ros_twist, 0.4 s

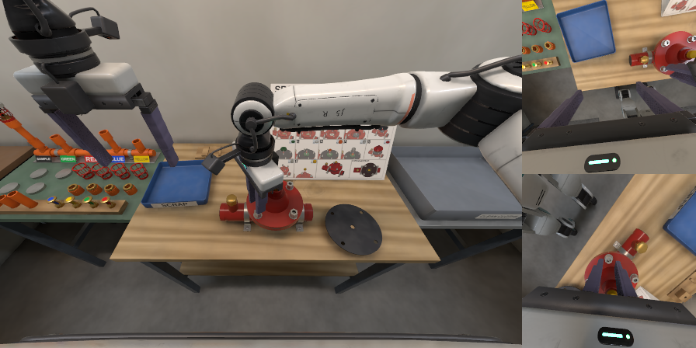R 396 10 172, 0 0 -100, 87 50 0, 27. L 409 249 318, 0 0 -100, -1 -100 0, 128. Base. Head 0 48. Camera 149 0 561, 67 0 -74, 0 -100 0

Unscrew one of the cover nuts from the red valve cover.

right_twist: {linear: {x: 0.000, y: 0.000, z: -0.013}, angular: {x: 0.00, y: 0.00, z: 0.00}}
right_gripper: {position: 0.027}
left_twist: {linear: {x: 0.000, y: 0.000, z: 0.000}, angular: {x: 0.00, y: 0.00, z: 0.00}}
left_gripper: {position: 0.128}
cmd_vel: {linear: {x: 0.000, y: 0.000}, angular: {z: 0.000}}
head: {pan: 0.00, tilt: 0.00}
